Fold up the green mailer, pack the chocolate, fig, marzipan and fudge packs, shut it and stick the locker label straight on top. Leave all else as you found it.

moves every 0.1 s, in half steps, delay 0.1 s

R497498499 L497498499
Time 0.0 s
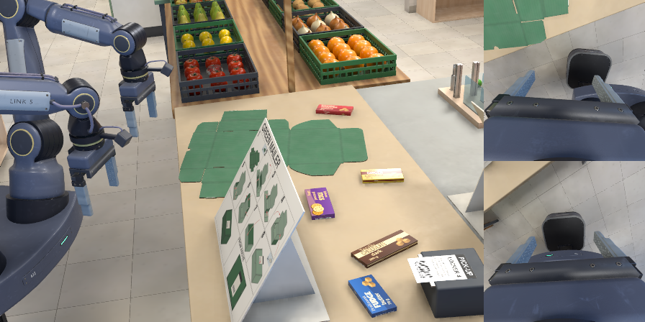C528 R412658533500600500473500404110e346576497 L423654616500600500473500404110e351577641

B500502500
B500508502
B500517503
B500526505
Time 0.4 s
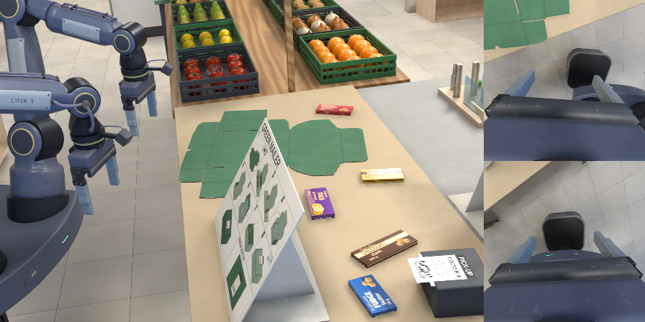C528 R412658536500600500473500404110e347576500 L424654620500600500473500404110e352577644

B500534507
B500541508
B499548509
B499554510
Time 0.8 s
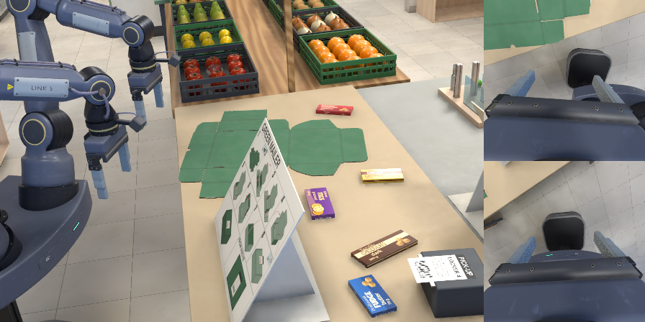C528 R418658554500600500475500403110e353576517 L427654638500600500475500403110e354577661

B499560512
B499563513
B499568513
B499571513
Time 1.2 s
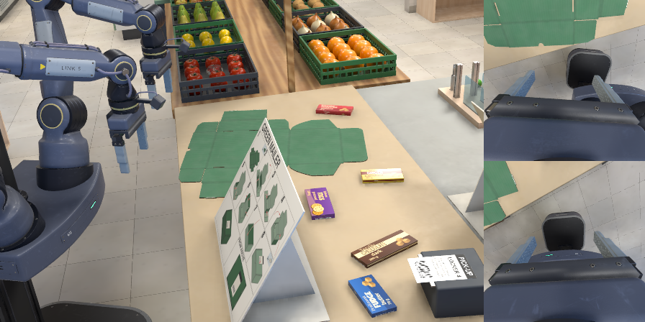C528 R425658584500600500479500402110e362576544 L431654668500600500479500402110e358577688

B499572514
B499573514
B499571514
B499571514
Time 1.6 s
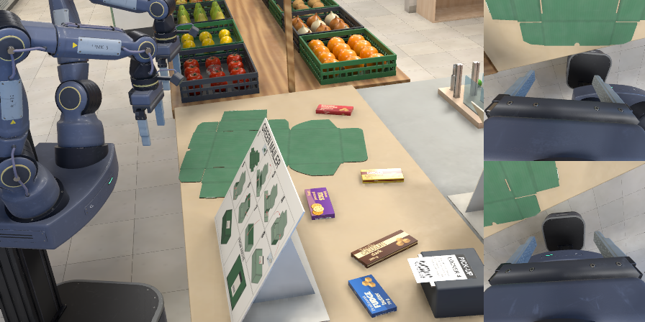C528 R431658618500600500483500401110e370576576 L434654702500600500483500401110e360577719

B499568513
B500565512
B500560512
R499500498 B499553511
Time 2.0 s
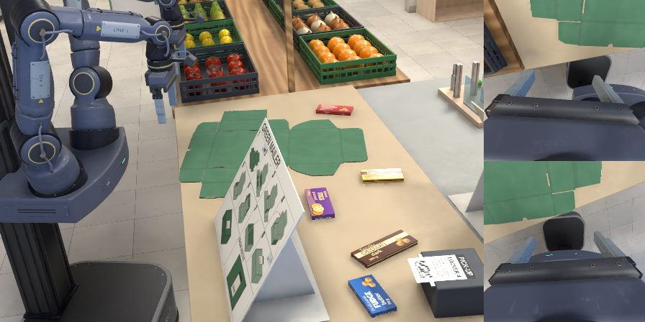C528 R437658649500600500487500401110e377576604 L436655734500600500487500401110e362577747

B499546509
B500540508
B500533506
B500525505
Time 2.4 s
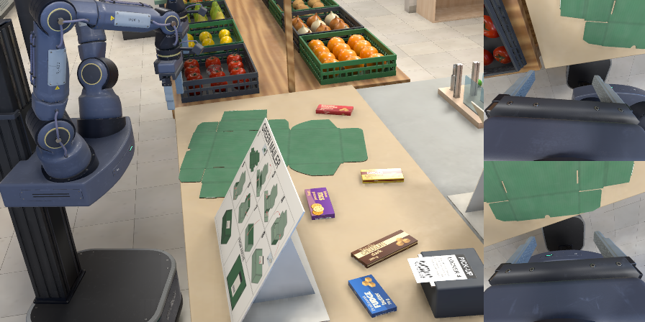C528 R439658668500600500489500401110e380576622 L437654753500600500489500401110e362577765

B500516503
B500508502
hold
hold
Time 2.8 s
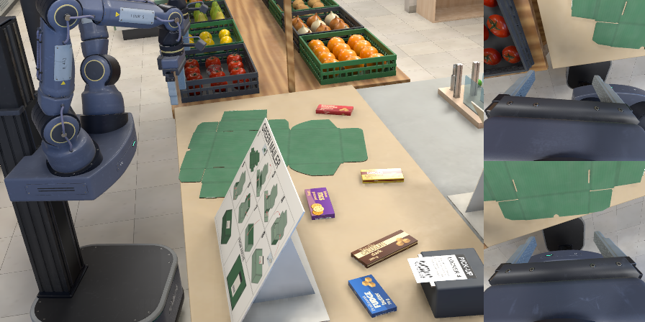C528 R440658673500600500490500401110e381576627 L437654758500600500490500401110e362577769

hold
hold
hold
hold
hold
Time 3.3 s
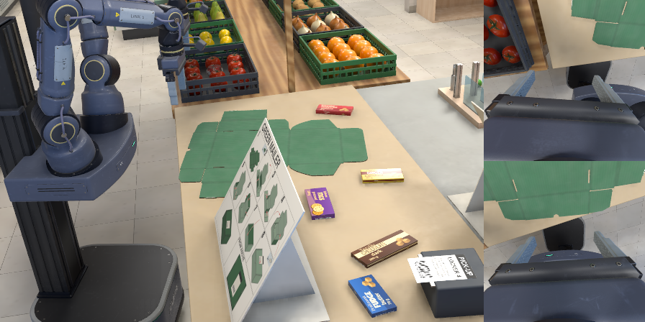C528 R440658673500600500490500401110e381576627 L437654758500600500490500401110e362577769

R497506499e500508500 L497506499e500508500
R497522499e500522500 L497520499e500522500
R497534499e500536500 L497534499e500536500
R499534498e500538500 L497534499e500538500
R499522498e500526500 L497522499e500526500
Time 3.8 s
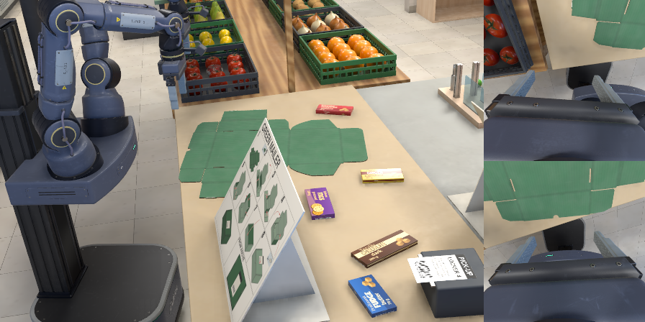C528 R440664673500600500490500401110e381582627 L437660758500600500490500401110e362583769

L499508498
R497500499
hold
hold
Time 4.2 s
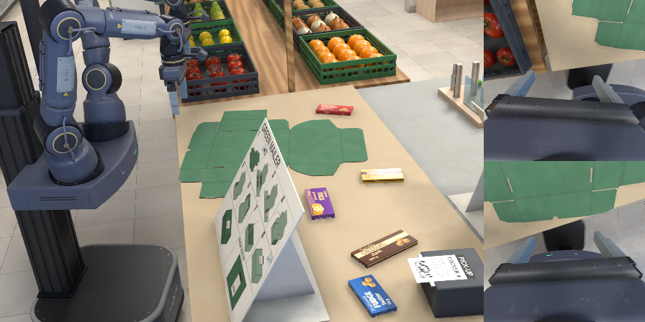C528 R440665673500600500490500401110e381583627 L437662757500600500490500401110e362584769

hold
R503520463500500500460 L514528477500500500460
R505542426500500500460 L533558455500500500460
R507552406500500500460 L542574443500500500460
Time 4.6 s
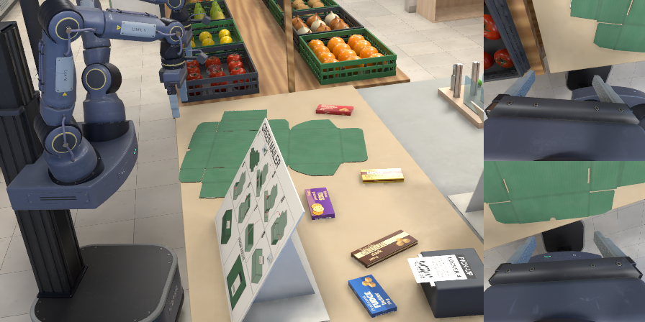C528 R441670666500600500490500401110e381583624 L440668753499600500490500401103e368584769

R508552408 L543572444499498498460
R507550410 L540572447499498498460
R507552410500500500460 L541574445502500499460
R508550412500498500460 L542572447502500499460
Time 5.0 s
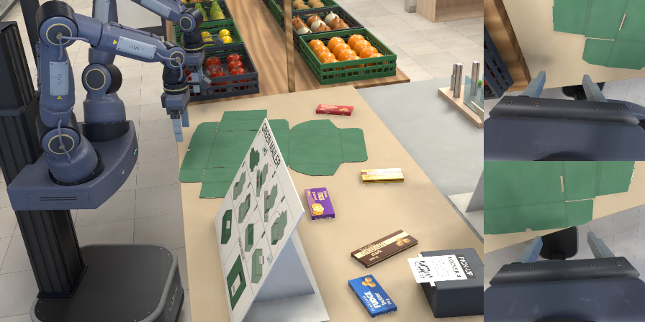C528 R443681647500600500490500401072e380584619 L450684742499600500490500400070e387585766

R508550412499498498460 L540564451499500498460
R507550410499500498460 L523540469499500498460
R505546419500500500460 L507512489499500498460
R502528447500500500472 L499498498499500498470
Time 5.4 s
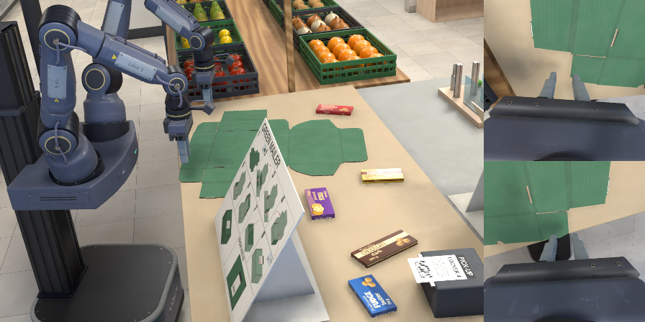C528 R445692628500600500491500400014e383586615 L455693735500600500490500400016e399588762

R500508481
hold
hold
L498500501
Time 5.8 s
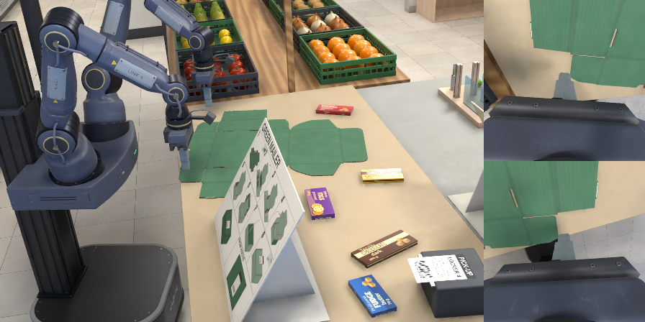C528 R445693626500600500491500400000e384587614 L455693735500600500490500400000e398588762

hold
R498498501
hold
R498498501
R498498501
hold
R498504501 L497504499
R496536500 L496534500
R494568499 L494566499
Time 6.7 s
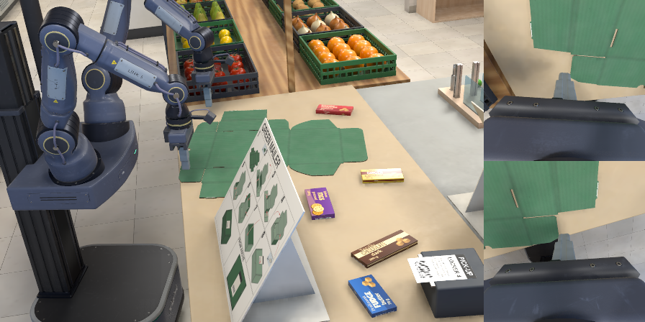C528 R445694626500600500491500400000e385587615 L455694735500600500490500400000e400588762

R496568500 L493570497
R497550502 L494552494
R498526508 L495526492
R499512513 L496510486
